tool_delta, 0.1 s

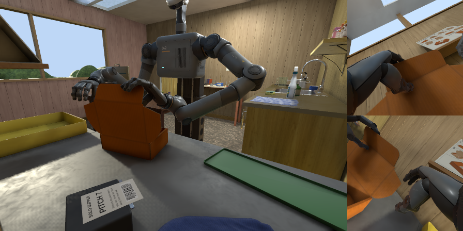R -381 135 693, 3 82 -57, 4 -57 -82, 71, tips 17 3 123, 28 91 124, 6 91 125, -17 91 121. L -160 92 565, -79 23 -57, 18 97 15, 51, tips 18 -16 124, 27 -87 124, 6 -81 124, -16 -79 121. Base. Camera 339, 0 27 96, 100 -1 0

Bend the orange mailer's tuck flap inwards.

R499501502500500500501t500500500i500500500m500500500r500500500 L501518500492500501501t499504500i500506500m500498500r500500500 B500500500
